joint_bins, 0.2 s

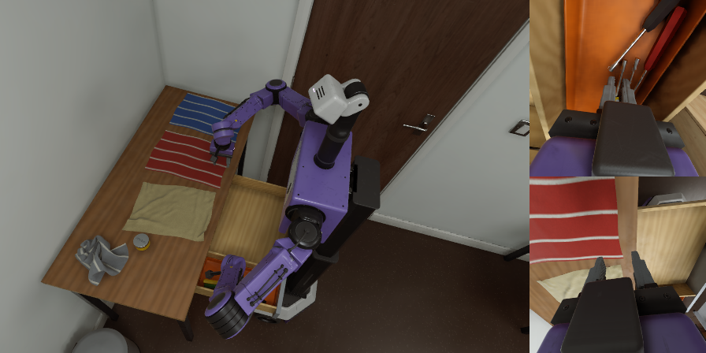R joints 67 50 101 118 38 112 -64, 422 -153 241, 0 -1 -100, -100 -8 0, 48. L joints 91 60 25 126 -127 -50 -71, 251 282 30, 0 0 -100, -12 99 0, 13. Torso joints 830. Base. Camera 215 655 1365, 1 -58 -82, -97 -21 14

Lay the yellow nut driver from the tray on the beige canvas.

128 128 128 128 128 128 128 131 123 125 130 124 126 130 130 35 128 128 128 128
